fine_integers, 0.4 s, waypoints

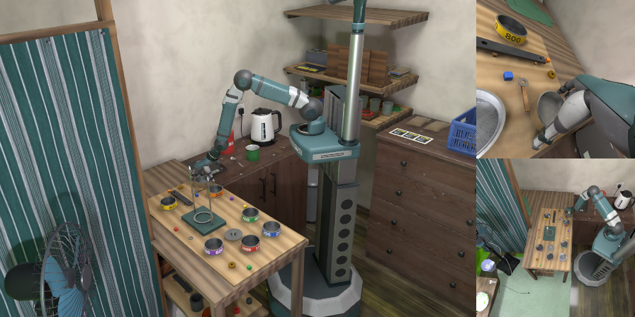R 593 -151 40, 0 0 -100, 95 -30 0, 72, tips 15 -12 123, 15 105 124, 6 43 74. Base. Camera 659 1692 1116, -13 -88 -46, -98 17 -5
59318,-15136,3985,-25367,-18520,-69,7162,1516,-1229,12299,1527,10544,12369,585,4321,7438,0,0,0

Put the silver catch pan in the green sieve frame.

59305,-15149,3808,-25363,-18532,-86,6197,1516,-329,12499,1527,9044,12569,588,4320,7426,20,0,-2
